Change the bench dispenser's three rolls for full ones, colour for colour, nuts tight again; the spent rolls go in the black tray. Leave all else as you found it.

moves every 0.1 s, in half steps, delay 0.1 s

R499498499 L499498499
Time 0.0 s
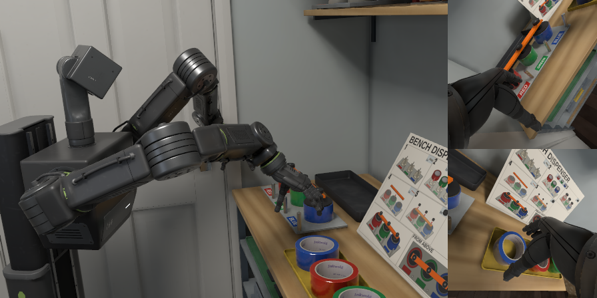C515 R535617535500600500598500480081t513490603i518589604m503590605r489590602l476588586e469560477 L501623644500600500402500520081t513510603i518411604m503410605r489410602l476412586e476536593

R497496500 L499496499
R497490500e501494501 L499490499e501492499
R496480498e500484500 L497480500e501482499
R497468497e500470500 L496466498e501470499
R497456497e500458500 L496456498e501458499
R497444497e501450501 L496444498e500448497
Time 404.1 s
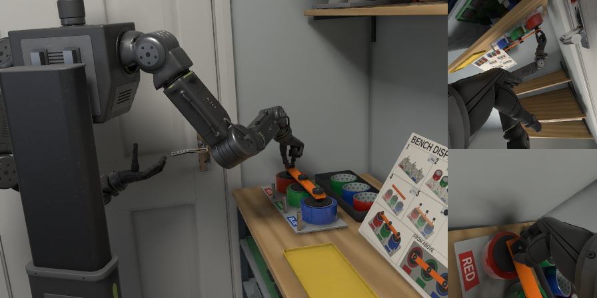C515 R545625652500600500569500572013t509521604i515556605m505538553r492536547l482535543e498584566 L435600622546413516413459525081t513510603i518411604m503410605r489410602l476412586e339594582

R496496498t510523493i501480493
Rt503506499i500495499
R497494500t500499500i500501500
R499494499t500499500i500501500
R499492499t501498500i500502500
R497488497t501500500i501500500
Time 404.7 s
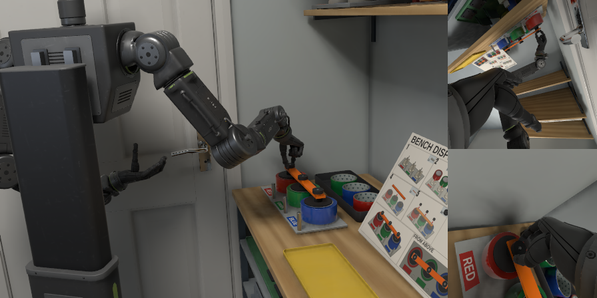C515 R545625652500600500569500572017t508519604i515558605m505538553r492536547l482535543e498584566 L435600623546413516413459525081t513510603i518411604m503410605r489410602l476412586e339594582

R495466494t501496500i500504500
R486442488t502495500m500499503r500500501l500499502
R463422466t502492500i498510500m500499506r500500503l500498505
R436416442t502489500i498514500m500499506r500499503l500499504
R415420423t502485500i498518500m500500505r500498505e507478404
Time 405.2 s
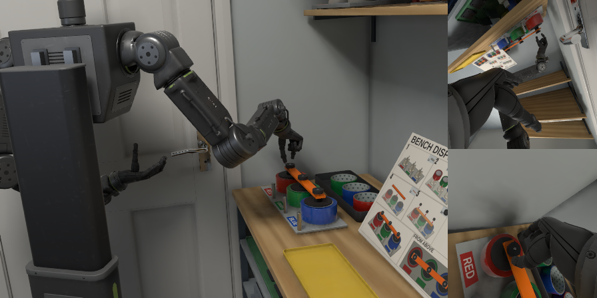C515 R544618651500600500569500572024t510514604i515563605m505537556r492536548l482534545e499583564 L435600623546413516413459525081t513510603i518411604m503410605r489410602l476412586e339594582

R406430413t502487500m500500504r500499503l501500501e523456386
R410442417i499506500r500500503l501500501e537436390
R421454429r500500502l500500501e541430405
R437468446l500500501e535438432
R453478464l500500501e527452453
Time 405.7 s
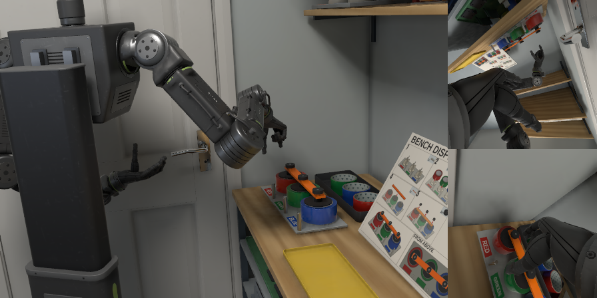C515 R529605636501600501569499572048t513498604i512581606m505536562r492535553l482533548e502576545 L435600622546412516413459525081t513510603i518411604m503410605r489410602l476412586e339594582

Rr500500501l500500501e517470474
R483492491l500500501
hold
R494498497r500499501l501500501
hold
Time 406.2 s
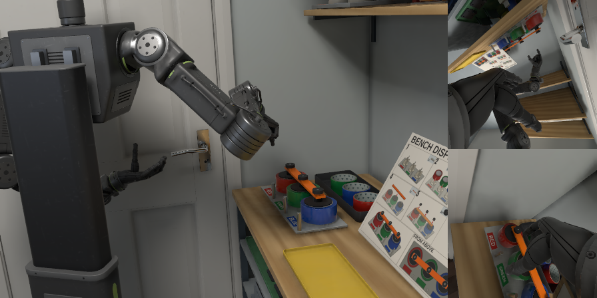C515 R523602632500600500569500572049t513497604i512580606m505536562r492534555l482533549e506570539 L435600622546413516413459525081t513510603i518411604m503410605r489410602l476412586e339594582

hold
hold
hold
hold
hold
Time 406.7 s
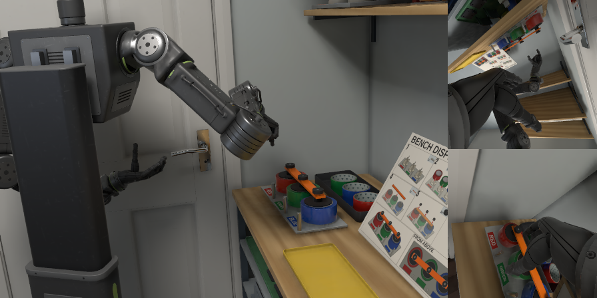C515 R523602631500600500569500572049t513497604i512580606m505536562r492533556l482533550e506570539 L435600622546413516413459525081t513510603i518411604m503410605r489410602l476412586e339594582

hold
hold
hold
hold
hold
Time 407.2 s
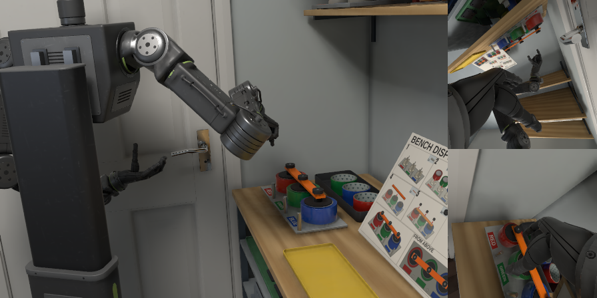C515 R523602631500600500569500572049t513497604i512580606m505536562r492533556l482533550e506570539 L435600622546413516413459525081t513510603i518411604m503410605r489410602l476412586e339594582

done
